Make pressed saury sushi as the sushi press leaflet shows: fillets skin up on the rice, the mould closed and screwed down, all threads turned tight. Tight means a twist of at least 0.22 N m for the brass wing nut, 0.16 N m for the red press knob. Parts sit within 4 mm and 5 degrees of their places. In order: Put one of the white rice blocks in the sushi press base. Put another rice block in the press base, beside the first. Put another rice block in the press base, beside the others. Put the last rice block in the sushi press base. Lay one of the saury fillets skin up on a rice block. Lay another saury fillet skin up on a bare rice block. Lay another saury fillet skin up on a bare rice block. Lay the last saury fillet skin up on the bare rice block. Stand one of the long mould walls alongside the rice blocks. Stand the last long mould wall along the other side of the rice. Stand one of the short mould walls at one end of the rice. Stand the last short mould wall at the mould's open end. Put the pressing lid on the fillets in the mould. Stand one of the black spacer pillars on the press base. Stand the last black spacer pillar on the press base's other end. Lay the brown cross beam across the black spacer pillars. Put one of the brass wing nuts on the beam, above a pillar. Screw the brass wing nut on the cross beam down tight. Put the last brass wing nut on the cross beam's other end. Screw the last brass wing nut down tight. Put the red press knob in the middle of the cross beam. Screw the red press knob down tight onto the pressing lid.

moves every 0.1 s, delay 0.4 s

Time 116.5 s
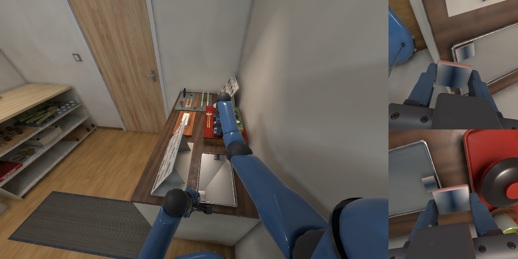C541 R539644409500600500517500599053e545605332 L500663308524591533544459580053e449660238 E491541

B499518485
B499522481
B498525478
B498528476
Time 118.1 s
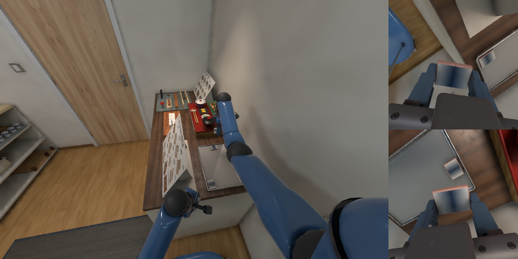C541 R539644409500600500517500599053e545606333 L499663308524591533544459580053e451660238 E491541

B498563446
B498565444
B499566444
B500567442
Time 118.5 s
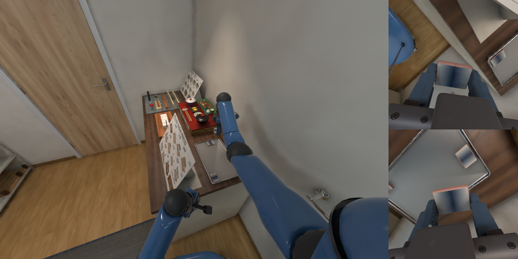C541 R539644409500600500517500599053e546606334 L500663309524591533544459580053e452660238 E491541

L497500501500500500500 B500567441
B498567443
B498568443
L498501501 B498567443
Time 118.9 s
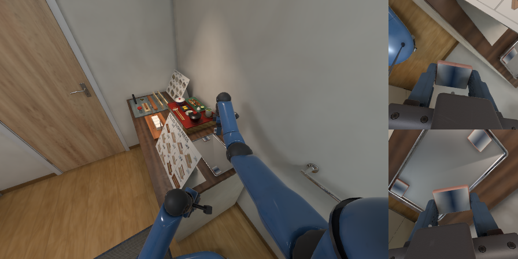C540 R538643409500600500517500599053e544606335 L499663309524591533544459580053e451660239 E491541

B498566443
B497566443
B497565444
B498564445
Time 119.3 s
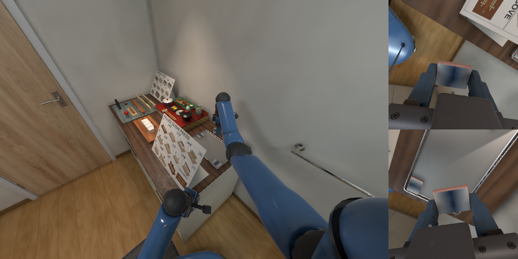C541 R538644409500600500517500599053e544606334 L498663309524591533544459580053e451660238 E491541

B499564446
B498563447
B498561448
B498558450
